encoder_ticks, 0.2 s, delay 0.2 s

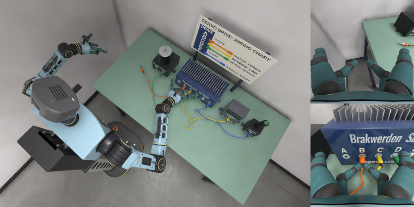R joints 10 36 -29 108 -13 -44 144, 600 -230 69, 93 0 -35, 0 -100 0, 112, tips 19 -86 120, 19 86 120, -19 9 130, -19 -8 130. L joints -28 41 31 131 55 -53 87, 470 367 146, 83 -17 -53, -20 -98 0, 112, tips 19 86 120, 19 -86 120, -19 -18 131, -19 18 131. Torso joints 725. Base. Camera 129 -391 1187, 24 20 -95, 63 -78 0
2161,2455,1719,3274,1901,1552,3682,112,19,-86,120,19,86,120,-19,9,130,-19,-8,130,1729,2520,2398,3541,2678,1444,3041,112,19,86,120,19,-86,120,-19,-18,131,-19,18,131,725,0,0,2048

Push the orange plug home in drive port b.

2156,2450,1724,3274,1887,1562,3687,112,19,-86,120,19,86,120,-19,-4,124,-19,5,124,1731,2521,2396,3539,2677,1444,3041,112,19,85,121,19,-86,120,-19,-18,131,-19,19,131,725,0,0,2048
